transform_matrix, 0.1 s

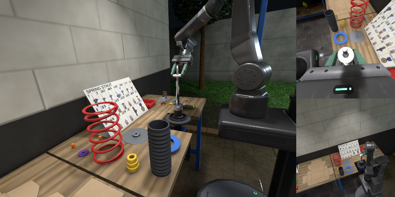R 403 -31 303, 12 70 -71, 99 -17 0, 52. Base. Camera 165 751 418, 47 -83 -30, -88 -47 -8
matrix: 0.115 0.986 0.119 0.403 0.698 -0.165 0.697 -0.031 0.707 0.002 -0.708 0.303; gripper: 0.052
base: 0.000 0.000 0.000

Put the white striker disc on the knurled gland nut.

matrix: 0.116 0.986 0.120 0.402 0.701 -0.167 0.694 -0.032 0.704 0.003 -0.710 0.271; gripper: 0.042
